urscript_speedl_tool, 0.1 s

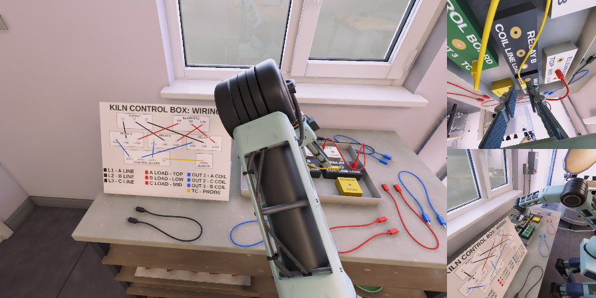R 340 499 559, 67 74 -6, 8 0 100, 26. Base. Camera 588, 0 63 77, 100 0 0

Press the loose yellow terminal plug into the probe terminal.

speedl(in_tool([-0.044, -0.005, 0.043, 0.00, 0.00, 0.00]), a=5)
rq_move(207)
set_base([0.000, 0.000, 0.00])
